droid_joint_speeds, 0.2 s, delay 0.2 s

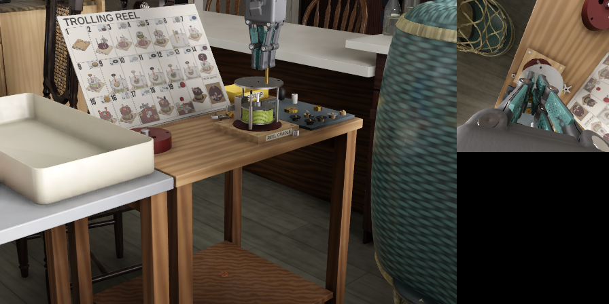R joints 137 38 64 121 -57 -78 -23, 562 -79 179, 1 0 -100, 100 6 1, 7. Torso joints 439. Camera -363 1101 473, 62 -71 -33, -75 -66 1

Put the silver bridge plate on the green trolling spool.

[-0.02, 0.00, -0.02, 0.02, -0.03, 0.03, 0.01, 1.00, 0.000]
